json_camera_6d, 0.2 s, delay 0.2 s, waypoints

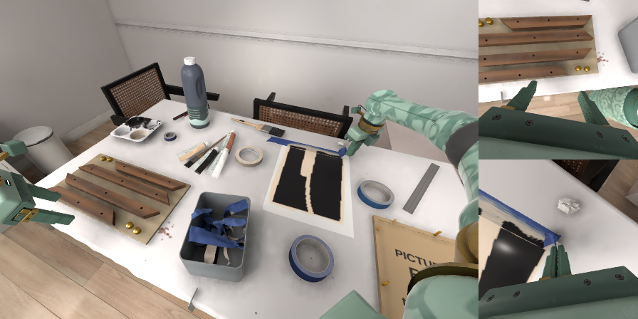R 426 -28 741, -4 66 75, 93 -26 27, 2. L -409 109 440, 27 45 85, 76 45 -47, 80. Base. Head -29 44. Camera 1271, 0 -72 -69
{"right": {"position": [0.426, -0.028, 0.741], "rotation": [-0.369, -0.709, 0.601, 0.929, -0.255, 0.268], "gripper": 0.002}, "left": {"position": [-0.409, 0.109, 0.440], "rotation": [0.596, -0.773, 0.219, 0.758, 0.451, -0.470], "gripper": 0.080}, "base": [0.000, 0.000, 0.000], "head": [-0.498, 0.764]}

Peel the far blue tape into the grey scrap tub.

{"right": {"position": [0.401, -0.033, 0.747], "rotation": [-0.368, -0.724, 0.584, 0.929, -0.252, 0.273], "gripper": 0.000}, "left": {"position": [-0.409, 0.109, 0.441], "rotation": [0.595, -0.773, 0.218, 0.758, 0.451, -0.471], "gripper": 0.080}, "base": [0.000, 0.000, 0.001], "head": [-0.499, 0.764]}
